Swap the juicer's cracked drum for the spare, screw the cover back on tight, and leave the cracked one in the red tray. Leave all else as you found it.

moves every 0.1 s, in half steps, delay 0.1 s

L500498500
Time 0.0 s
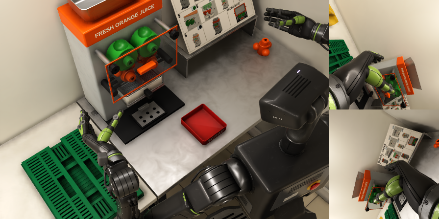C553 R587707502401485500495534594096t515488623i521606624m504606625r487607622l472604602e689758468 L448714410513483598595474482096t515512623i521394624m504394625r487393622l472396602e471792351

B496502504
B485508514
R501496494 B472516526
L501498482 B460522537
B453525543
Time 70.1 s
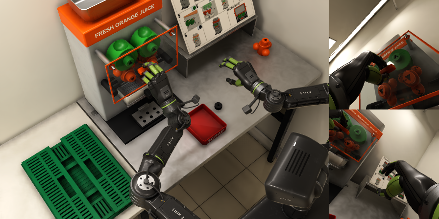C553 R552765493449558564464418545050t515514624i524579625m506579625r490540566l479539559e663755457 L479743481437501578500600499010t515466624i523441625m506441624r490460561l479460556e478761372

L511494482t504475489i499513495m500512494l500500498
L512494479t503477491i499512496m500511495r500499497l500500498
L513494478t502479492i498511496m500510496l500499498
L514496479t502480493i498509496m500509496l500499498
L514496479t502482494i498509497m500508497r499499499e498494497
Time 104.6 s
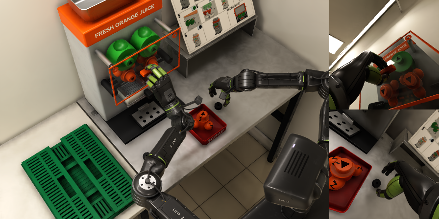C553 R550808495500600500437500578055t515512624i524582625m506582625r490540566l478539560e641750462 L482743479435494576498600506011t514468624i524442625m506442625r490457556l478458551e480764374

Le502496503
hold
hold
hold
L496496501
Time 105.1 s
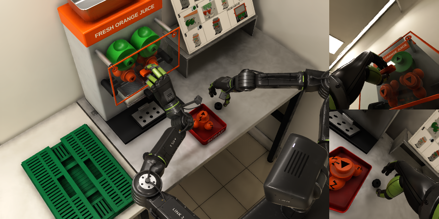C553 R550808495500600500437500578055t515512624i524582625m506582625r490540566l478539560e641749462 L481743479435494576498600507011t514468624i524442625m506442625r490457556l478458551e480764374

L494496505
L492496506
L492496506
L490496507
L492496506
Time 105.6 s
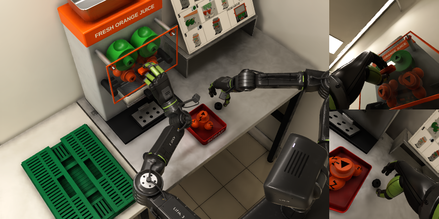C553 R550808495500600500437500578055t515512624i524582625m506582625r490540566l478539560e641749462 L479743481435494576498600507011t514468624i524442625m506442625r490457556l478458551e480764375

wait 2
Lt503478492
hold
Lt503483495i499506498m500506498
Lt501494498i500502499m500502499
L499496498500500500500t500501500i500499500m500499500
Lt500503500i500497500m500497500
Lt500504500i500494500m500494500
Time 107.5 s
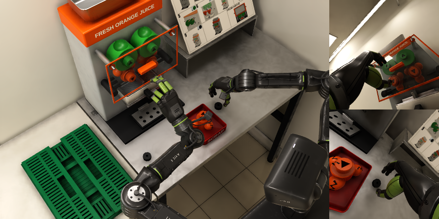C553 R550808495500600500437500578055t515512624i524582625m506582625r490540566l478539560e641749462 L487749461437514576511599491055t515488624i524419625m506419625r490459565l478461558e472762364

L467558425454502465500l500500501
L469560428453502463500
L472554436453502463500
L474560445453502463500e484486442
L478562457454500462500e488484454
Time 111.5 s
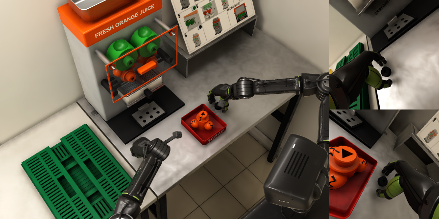C553 R550819495500600500437500578055t515512624i524582625m506582625r490540566l478539560e640754464 L475819435500600500562500422054t515488624i524419625m506419625r490459566l478461559e462771343

hold
Rt500512500i500488500m500488500 Lt500489500i499512500m500512500
Rt500510500 Lt500490500i499506500m500505500
Ri500495500m500495500 Lt500498500m500505500
Rt500498500i499499500m500499499 Li500501500m500501500
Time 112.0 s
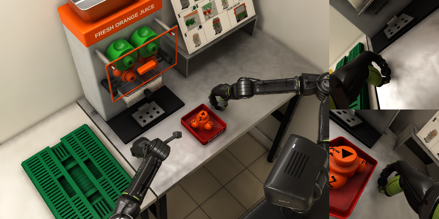C553 R550819495500600500437500578029t515525624i524568625m506570626r490540566l478539560e640754464 L475819435500600500562500422029t515475625i524431625m506432625r490459566l478461559e462771343

Rt500504498i499496499m500494498r500500499l501500499 Lt501492498i500505499m500505498r500500498l501500499
Rt501514496i499493498m500491496r500500497l501500497 Lt501482495i499508498m500507497r500500497l501500497
Rt501520494i499491497m500490496 Lt502480494i499509497m500509496
Rt500512497i499495499m500494498r500500497 Lt501479494i499511497m500511497r500500497
R500488497t500513497i499494499m500492498r500500497l501500498 L500490497r500500497l501500498
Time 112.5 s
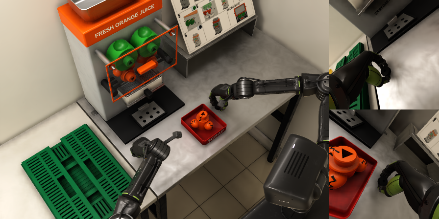C553 R550819495500600500437500578026t516526624i524565625m506568625r490540563l479539557e640754464 L475819435500600500562500422026t516474624i524432625m506434625r490460563l479461557e462771343

R500474497l501501498 L500478497l501499498
R502454499503500500500r500500497l500500498e504478495 L500462497501500502500r500500497l500500498
R500434497508498504500r500500497l500500498e511474492 L502446496504498502500t502480494m499510496l500500498
R504420495518494511500e529482488 L502432496510496507500r500500497l500500498
R507410492530490520500r500501497l500501498e548492484 L504424495520494513500
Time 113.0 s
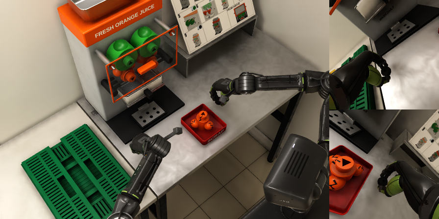C553 R550808495497600504436495577026t516525624i524565625m506568625r490540559l479540554e642750462 L475810435499600502563503423026t515474624i524433625m506434625r490460560l479460554e462768343

R506404491540486527500e558502481 L505416494530490520500r500499498l500499498
R504404489548484531500e558512481 L506412491539486526500
R497404490550482530500t501516496i499493498m500491497r500501499l500501499 L506412491543484528500
R489402488550482527500t501518496i499492498m500490497l500501499 L502412493545484527500r499499499l500499499e501484494
R478404487552484523500t501520494i499491497m500489496r499501499l500501499 L500412497545486524500e502486499
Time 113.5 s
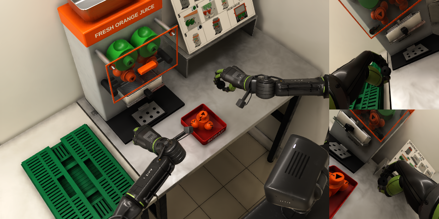C553 R549782494470586541434450556026t516525624i524565625m506567625r490541557l478541552e656751457 L475787435476591533567540437025t516474624i524433625m506434625r490459557l479459552e461762339

R466406485553486521500r499501499 L497412500547486523500e502490503
R457410482550486517500 L495414504547486520500r500499499e504488509
R450414480548488514500 L493414508546486518500
R447414479547488510500t500516496i499493498m500491497r500501500 L490412510546488515500
R446416481547490510500t501518495i499492498m500490496e455486513 L487414512548488511500
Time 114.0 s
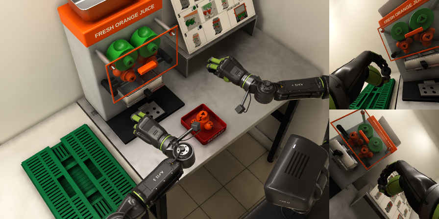C553 R537756491451552569439422516025t516526624i524565625m506567625r490542556l478542551e654751458 L473761437455563563562573472025t516474624i524433625m506434625r490458556l478458551e461759340

R443418480547490510500t501519495m499489496e452486513 L485416514547488510500
R443418480547490510500t501520494e452492513 L486416515547490510500
R445420483548488507500e452488509 L488416517548490511500
R446420485551488502500 L488416517550488510500
R454434489555490487500 L486420518550488503500e519496546
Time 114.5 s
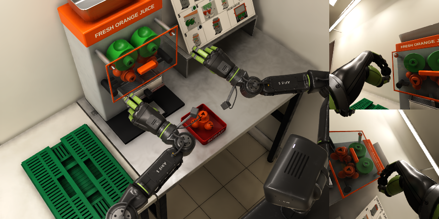C553 R521733488441515579445421474025t516526624i524565625m505567625r490543556l478542551e642747462 L469737443443526578556582514025t516474624i524433625m506434625r490458556l478458551e464758347

R465456496558492464500 L484430519553490491500e525496554
R475474504558494447500 L484446519555490477500e531504562
R484488509555496437500 L486470518553494461500e536516568
R488494511555498434500 L488484517552496449500e539518566
R488494511556500431500 L486494515551498442500e540512557
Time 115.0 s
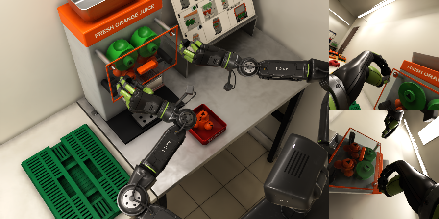C553 R513724489437500578425474439025t516526624i524565625m505567625r490543556l478542551e637733457 L464723449438501578568550554025t516474624i524433625m506434625r490458556l478458551e471759362

R487498512556502431500 L485498514550500440500
R488494511556502431500 L484496512550500440500
R487496510556502431500e436430438 L485496514549500441500
R487498510554500432500e435456456 L486498515549500441500
R488500511546502441500e444480475 L490498513542500449500
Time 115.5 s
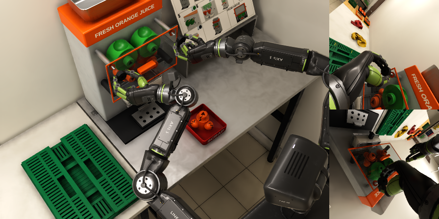C553 R510724493437499578435555448025t516526624i524565625m505567625r490543556l478542551e625708438 L460722453437500578576479561025t516474624i524433625m506434625r490458556l478458551e483761376

R493500508535502456500e458498491 L493500508528500464500
R497498502522502473500e474502499 L497496502517500480500
R499498498509500488500t500516496i498493498m501491497
Rt500513497i498494498m501492497
hold
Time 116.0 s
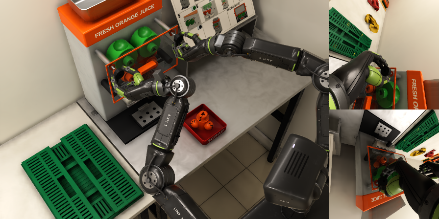C553 R508724496437500578456582464025t516526624i524565625m506567625r490543556l478542551e616706435 L459723456437501578567450554025t516474624i524433625m506434625r490458556l478458551e488760381

hold
Ri499495499
hold
hold
L499496496
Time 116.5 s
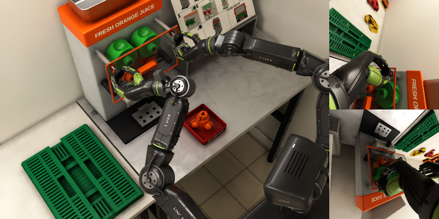C553 R508724496437500578455582464026t516525624i523565625m507567625r490543556l478542551e616706435 L459723456437500578567450555025t516474624i524433625m506434625r490458556l478458551e488760381

hold
hold
Li498511497m500510496r500499500
hold
hold
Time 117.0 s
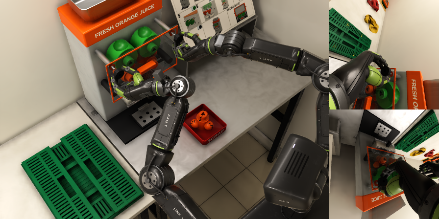C553 R508724496437500578455582464026t516525624i523565625m507567625r490543556l478542551e616706435 L458722455437500578567450555025t516474624i524433625m506434625r490457556l478458551e488760381

hold
hold
hold
hold
R500498500 L500500500
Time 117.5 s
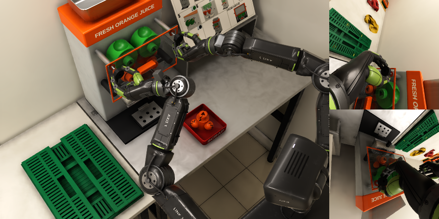C553 R508724496437500578455582464026t516525624i523565625m507567625r490543556l478542551e616706435 L458722455437500578567450555026t516474624i524433625m506434625r490457556l478458551e488760381

R500498503 L499502506
R499498506e497512512 L496504508
R499496506e498514517 L496504508
R496496505e494514515 L495502506
R495496506e491512514 L495498506
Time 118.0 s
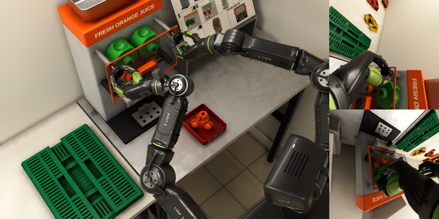C553 R508724497437500578455582464026t516525624i523565625m507567625r490543556l478542551e615708437 L458724458437500578567450555026t516474624i524433625m506434625r490457556l478458551e489760381

R495496504e492512513 L495496504
R498496501e496510511 L498494501
R497496500i500494498e494508509 L499496498
Re494508509 L498496497
R498498497t499513497 L498500497
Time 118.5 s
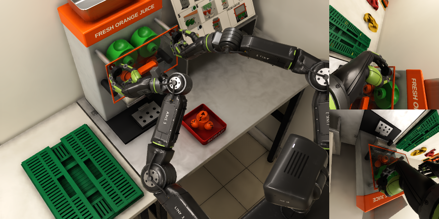C553 R506724498437500578455582464026t516525624i524565625m507568625r490543556l478542551e614710440 L456723459437500578567450555026t516474624i524433625m506434625r490457556l478458551e489760382

R499500498i499495499e497510510 L500502497
R502502499e498510511 L502502499
Re501510512 L503502500
R503498500 L503498500
R501496502t501514497 L501496502
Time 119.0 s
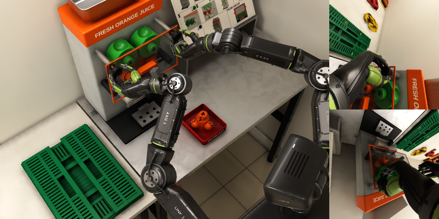C553 R507724499437500578455582464026t515525624i524565625m507568625r490543556l478542551e615712442 L456724459437500578567450555025t516474624i524433625m506434625r490457556l478458551e489760382

R500494500e496508505
Re495506506 L499496498
R500496500 L499496498
R497498500 L497498500
R499498498t501515496i499493498m499490497 Lt500480494
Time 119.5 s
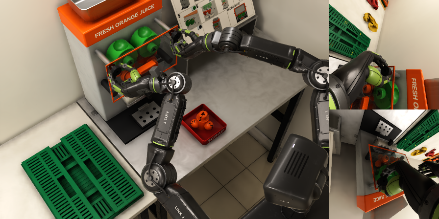C553 R506724499437500578455582464026t515526624i524565625m507568625r490543556l478542551e614713443 L456724460437501578567450555025t516474624i524433625m506434625r490457556l478458551e490760382

Rt501513496i499495498m499491497
hold
hold
Rt501513497
hold
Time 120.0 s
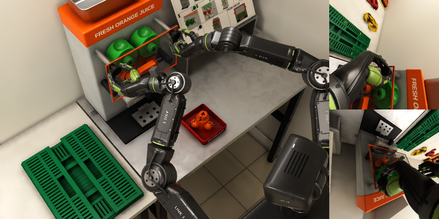C553 R506724499437500578455582464026t515526624i524565625m506568625r490543556l478542551e614713443 L456724460437500578567450555025t516474624i524433625m506434625r490457556l478458551e490760382

R500498500 L500498500
R497498502 L497498502
R496498505 L495498504
R496498505498500504500t501515496i499493499m500491497 L495498504498500504500
R496496505483500520500t501517495i499492498m500490497 L497498502484500519500
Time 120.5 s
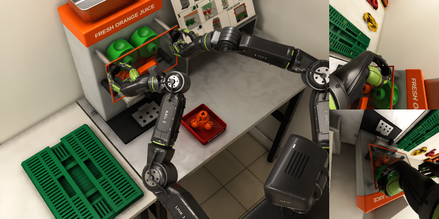C553 R505724500437500578455582463026t516526624i524565625m506568625r490543556l478542551e613714443 L455724461437500578568451555025t516474624i524433625m506435625r490457556l478458551e490759382

R496496505465500541500t501519494i499491498m500489496 L497498502467500540500
R496498505449500563500 L498498504449500563500e467508472
R496496505437500579500 L498498504437500579500
R496496505432500586500 L500498503429500585500e448502447
R499494506430500587500 L500498503427500587500
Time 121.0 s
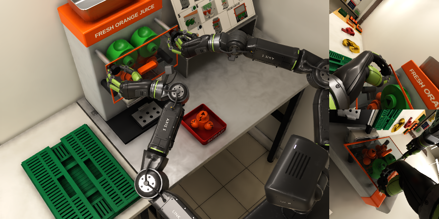C553 R505724500437501578426529439025t516526624i524565625m506568625r490543556l478542551e621722451 L455723461437500578577514562025t515474624i524433625m506434625r490457556l478458551e484761377

R499494506429500588500 L498498504429502585500e446484431
R498494507431500589500 L500498503429502585500
R500494507431502589500e484588539 L500498503429500585500e454470422
R500494507429502588500 L500500503429500585500
R502494509429500588500e451576521 L500500503429502585500e470454420
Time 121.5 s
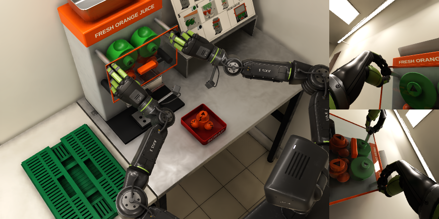C553 R504724499437500578443432454025t516526624i524565625m506567625r490543556l478542551e625741462 L455723460437500577529592524025t515474624i524433625m506434625r490457556l478458551e470757359

R502496509431500589500e440568513 L501500504427502587500
R502496509430502587500e424564505 L501500504427502587500
R502498509429502588500e416554495 L501500504429502585500
R502498509430502587500e409546485 L501500504429500585500
R502500509430502587500e402540476 L501500504427500587500
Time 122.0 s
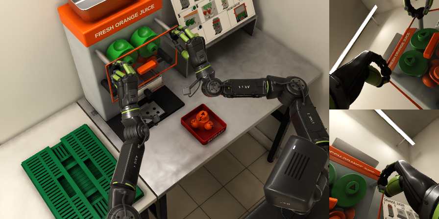C553 R504723499437500577517402513025t516525624i524564625m506567625r490543556l478542551e608759465 L455723461437499578453580463025t515474624i524433625m506435625r490457556l478458551e465743339

R502500509429502588500e400534467 L501500504427500587500
R500500507427502587500e406522461 L501500504428500584500e516456491
R500502507429500585500 L501500504428500584500e530448507
R499502506429502585500 L501500502417504597500
R499502506427502587500 L498500501414498602500
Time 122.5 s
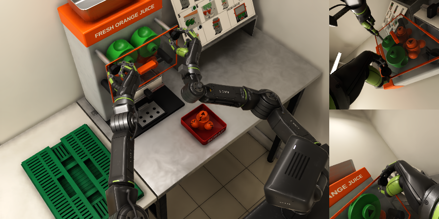C553 R504722500437499578574469559025t515525623i524564625m506567625r490543556l478542551e584766457 L455722461438499579421495438025t515475624i524434625m506436624r490457556l478458551e471728333

R498504504431500584500e439482451 L500500503427498589500
R498504504443500570500 L498498501443500570500
R497504502455500553500e479476478 L498498501455498553500
R496502501474500529500 L498498501474498529500
R496502501490500510500
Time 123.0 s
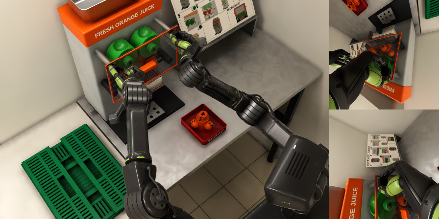C553 R505722500438500578569548555025t515526623i524564625m506567625r490543556l478542551e571762446 L455723461438500578454419463025t515475624i524434625m506435625r490457556l478458551e483716343

hold
L497498500500500500500
hold
hold
hold
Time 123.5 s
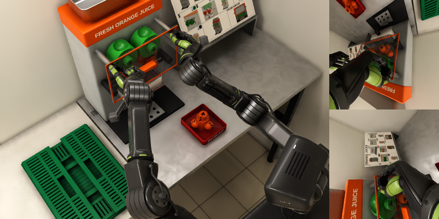C553 R505722500438500578568550554025t515526623i524564625m506567625r490543556l478542551e570761446 L455723461438500578455418465025t515475624i524434625m506435625r490457556l478458551e485715344

hold
Rt501515496i499494498m500492498 Lt502484496i498508498m500506498
R496502501502498499500t500505499i500498499m500497499 L497498500502500499500t501495499i499503499m500502499
R496502501502498496500t500499500i500501500m500501500 L497498500503500498500t500501500i500499500m500499500
R496502501505500494500t500497500i500503500m500503500 L497498500507500492500t500503500i501497500m500497500
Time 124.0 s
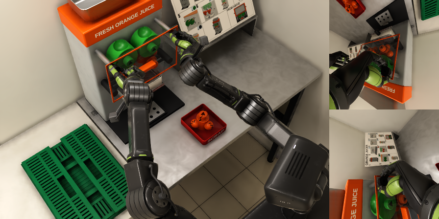C553 R505723500438500578568549554026t516525623i525565625m506568625r490543556l478542551e570762446 L455723461438500578455418464027t515475624i523433625m506434625r490457556l478458551e485715344

R496500501516500481500t499495500i500505500m500505500 L497498500517500480500t500505500i500495500m500495500
R498498501530500463500t499491500i499512500m500509500r500498503l501498502 L499498498531500462500t500509500i500491500m500489500r500502503l500502504
R503496498549500441500t499493501i499512500m500506500r500497504l500499503e536514531 L505496496550500440500t500506500i500493500m500490500r500501503l500501503
R506496495563500423500t500497500i499507500r500498506l501498505 L506496495564500425500m500494500r500502507l501502506
R508498497568500417500t500500501i500501500l500499503 L508496497569500419500r500500504
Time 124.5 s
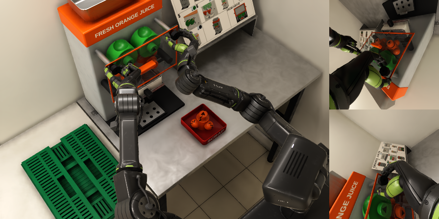C553 R503723500438500578578505562046t515516624i524578625m506576625r490541559l478541553e574764450 L454723461437500578431453445045t515484624i524424625m506423625r490458559l478460554e478719338

R504498499569500416500i500498500l500500502e571506545 L506500498569500416500r500500504l500500503
R504498502569500416500r500500502l500500502 L504498499571500415500r500500502l500500502
R506498501568500417500r500500502e587478540 L504498499571500417500r500500502l500500502
R506496498568500417500r500500502 L506496498571500417500
R504496499569500416500r500500502l501500502 L503498498571500417500r500501501
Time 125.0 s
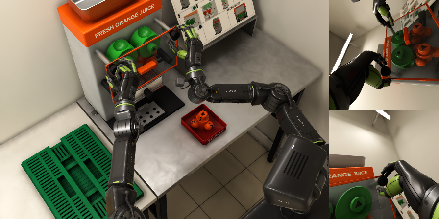C553 R504723500438500578543417534045t515517625i524577625m506576625r490540564l478540558e595763461 L455722461437500578433552446046t515484624i524423625m506422625r490459564l478461559e470730333

R502500499568498414500r500500502e589458516 L502502499569500416500r500501501e481576552
R503496498567498415500 L504498499571498417500
R505494496568500417500l500499501e576442498 L506498498571498417500e505558574
R505494496568500417500 L504498499571500417500
R503494498569498416500e551430482 L504496499571500417500e523548585
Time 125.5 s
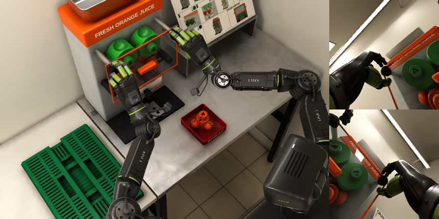C553 R504724500438500579466410473045t515517625i524577625m506576625r490540566l479539560e618751465 L455723460438500578501600501046t515484624i524423625m506422625r490460566l478461559e466748346

R500494497568498414500 L504498499569498416500
R501492494568500414500 L504496499569498416500e542532583
R501492492568500417500 L503498498569498416500
R500492493568500414500 L503496498571500415500e552518573
R501496494568500414500 L503498498569500416500
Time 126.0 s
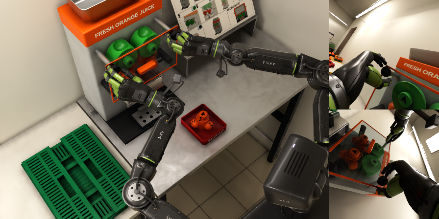C553 R505724500437499578423482438045t515517625i524577625m506576625r490540566l478539560e626730457 L455723460438500578564558551046t515484624i524423625m506422625r490460566l478461559e475758367

R501498494567500415500 L502498496569500416500
R499500496565502417500 L502500496566500418500e549494549
R498498494556502431500 L500498497556500431500
R500496493542502449500 L501494494542498449500
R501498494521502472500 L500498497524498472500
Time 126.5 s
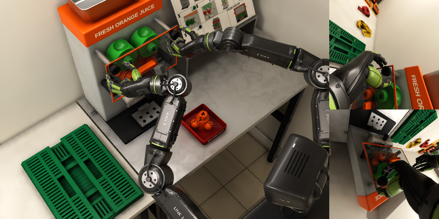C553 R505724500437499578449575459045t515517625i524577625m506576625r490540566l478539560e616714445 L456723460438501578571459557046t515484624i524423625m506422625r490460566l478461559e487759380

R500498497506500491500 L500496497508500491500
hold
R500500497
L502496496
hold
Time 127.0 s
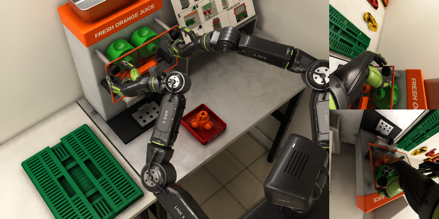C553 R505724500437500578455582464045t515517625i524577625m506576625r490540566l478539560e613712442 L456723460437501578567450554046t515484624i524423625m506422625r490460566l478461559e489759382

hold
R499498496
R499498496
hold
L500498497
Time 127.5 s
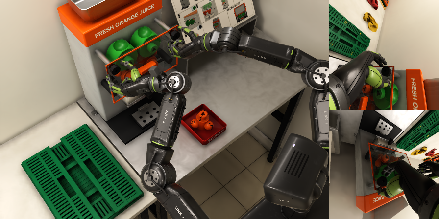C553 R505724500437500578455582464045t515517625i524577625m506576625r490540566l478539560e613712442 L456723460437500578567450554046t515484624i524423625m506422625r490460566l478461559e489759382

hold
hold
hold
hold
Rt500510499i500491500m500491500 Lt500491500i500509500m501509500
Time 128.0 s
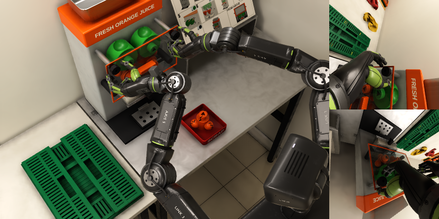C553 R505724499437500578455582463045t515517625i524577625m506576625r490540566l478539560e613712442 L456723460437500578567450554046t515484624i524423625m506422625r490460566l478461559e489759382

Rt500513499i500489500m500488500 Lt500488500i500511500m501511500
Rt500511500i500489500m500489500 Lt500489500i500511500m500511500
Rt500502500i500502500m500502500 Lt500499500i499500500m500501500
Rt501508498i499502500m500501499r500500498l501501498 Lt501495499i499502499m499501499r500500499l501500499
Rt501515495i499498498m500498497r500500497 Lt501488496i499505498m500504497r500500497l501500497
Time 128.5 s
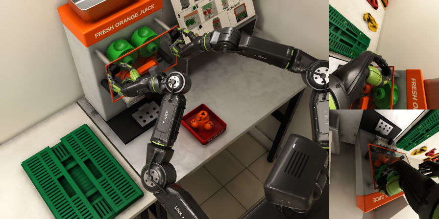C553 R505724499437500578455582464031t515523625i524569625m506568625r490540566l478539560e613712442 L456723460437500578567450554030t515476624i524431625m506431625r490460566l478461559e489759382

R500498497496500505500t501517495i499495498m500495497r500500497l501501497 L500498497495500506500t501484495i499508498m500507497
R499500496484500519500t501519495i500492498m500492498r500500497l501500497 L500498497484500519500t501486496r500500497
R500500493469500536500t502517496r500500497 L500498497470500537500t500485496i499509498m500509498r500500497l500500498e482500486
R500500493453498555500r500500497l500500498 L500498497455500556500l501500498
R499498496444498569500t503518495i499494499r500500497l500500498 L500498497444500569500r500500497l501499498
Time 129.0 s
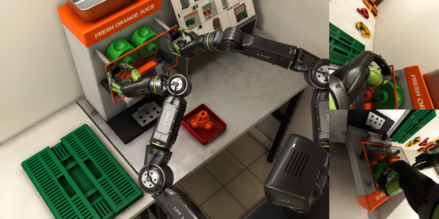C553 R505724500437500578440564452027t514526624i524567624m507568625r490540561l479539556e616714445 L456723460437500578575475561026t516473623i524432625m507432625r490460561l479461555e487759380

R499498496441500574500l500500498 L500498497441500571500r500500497l500499498e458502457
R501498494441500574500r500501497l500501498 L500498497441500571500
R501498494441498574500 L500496497441500571500r500499498l500500498
R499496496441498574500 L500496497441500571500e457484439
R501496494441498574500r500501498l500501498e499572538 L500498497441502571500r499499498l500499498
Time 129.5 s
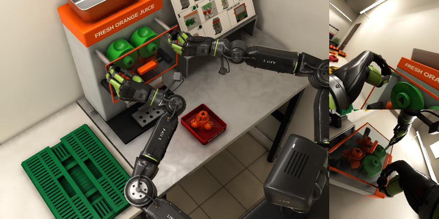C553 R505724500437500578423482438026t515526624i524567625m507568625r490541558l478541553e626728455 L456723460437500577563559551026t515473623i524432625m507432625r491459558l479460552e476759369

R501496494441500574500 L500498497441502571500
R502496496441500574500 L499496498441502571500e470470433
R502496496441500574500t503518495m499492497r499502499 L499496498441502571500r500498499
R502496496442500576500e450560517 L500496497441500571500e484458435
R502496496443500575500 L500496497441500571500
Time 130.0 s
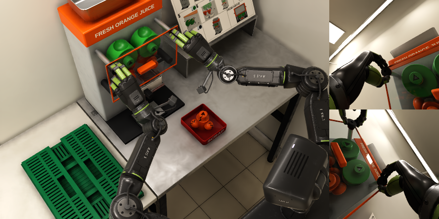C553 R505724499437501578457417466026t515526624i524567625m507568625r490542556l478541551e622746464 L456723460437500578511599509026t514474624i524433625m507432625r490458556l478459551e467751350

R502494496442500573500e432548503 L502496499441502571500e497452442
R502494496441500574500 L502496499441502571500
R503496498441500574500e422540489 L502496499441502571500e512446459
R503496498441500574500 L503496500441500571500
R503496498442502573500e420528477 L503496500440500570500
